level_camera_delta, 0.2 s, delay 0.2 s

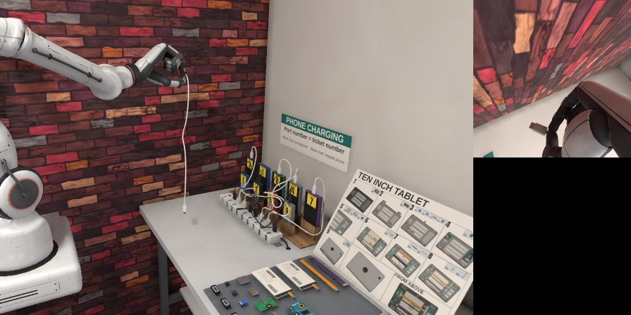R -166 147 1287, 83 36 43, 0 -77 64, 0, tips 24 57 156, 26 75 157, 9 64 89, -14 60 80, -31 59 72. Base. Camera 662, 1 32 95, 100 -3 0

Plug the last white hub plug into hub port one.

R501495512470491455500t502512493i502489493m500499500r500500500l501500501
